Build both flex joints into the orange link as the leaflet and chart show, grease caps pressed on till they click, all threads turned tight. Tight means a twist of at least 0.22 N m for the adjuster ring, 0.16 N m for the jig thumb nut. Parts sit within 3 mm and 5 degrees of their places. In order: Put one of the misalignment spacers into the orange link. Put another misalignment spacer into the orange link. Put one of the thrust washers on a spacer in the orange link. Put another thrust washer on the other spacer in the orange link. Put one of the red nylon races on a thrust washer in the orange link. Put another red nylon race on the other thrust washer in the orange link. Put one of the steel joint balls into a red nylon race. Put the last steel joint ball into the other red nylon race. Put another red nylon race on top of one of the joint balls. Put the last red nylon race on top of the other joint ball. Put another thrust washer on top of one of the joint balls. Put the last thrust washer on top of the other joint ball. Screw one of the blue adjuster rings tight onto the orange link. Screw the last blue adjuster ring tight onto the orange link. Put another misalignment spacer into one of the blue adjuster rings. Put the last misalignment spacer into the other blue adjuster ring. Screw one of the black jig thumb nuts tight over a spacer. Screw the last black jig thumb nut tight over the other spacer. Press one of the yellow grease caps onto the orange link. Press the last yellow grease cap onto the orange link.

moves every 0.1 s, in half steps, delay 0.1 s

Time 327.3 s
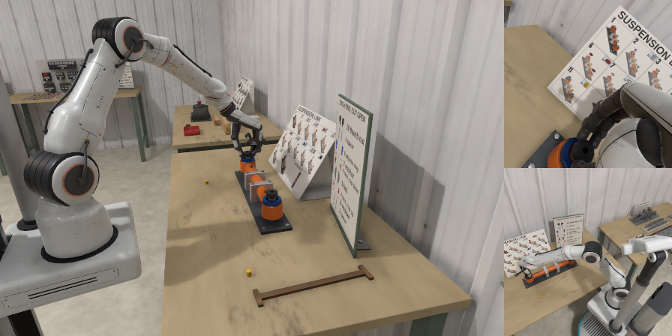C522 R492608560500600500593500537027t522542676i534591678m509590677r486557592l470555582e417499462

R499496498500518500500t502522494i498489497r500500496l501501496
R499498498500532500500t502524492i498487496m499488495r500500496
R499498498500544500500t502518494i499490497m499491496r500501496l500501497
R499496496499548498500t505518495r499501496l500501497
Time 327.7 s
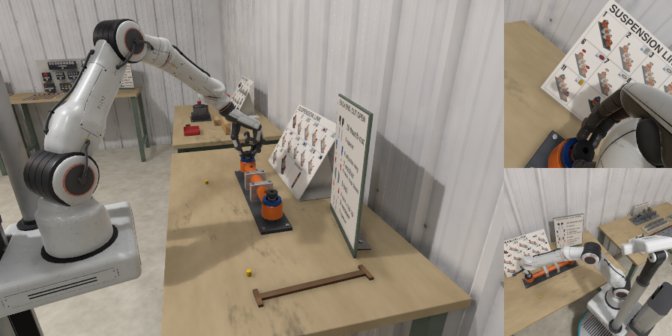C522 R492608560500600500598500521026t518543676i534590678m509591678r486557586l470556577e416502465

R499496496499544498500t508521494i498490497m500489496r499501496l500501497
R501496496498536501500t510524493i497489497m500486495r499501497l500501497
R501496496498530501500t512527491i497488496m499485494r500502498l500501498
R500496494498522501500t514527491r500502498l500501499
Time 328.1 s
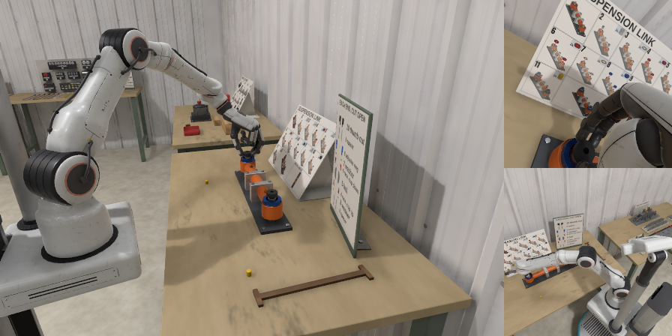C522 R492608560500600501600500493025t514544675i535588677m509592678r486558582l469558574e416506470

R498496494t516527492i496488496l500501499
R499496498500504500500m500488495r499502499
hold
Rt515528491i497485495m500490496
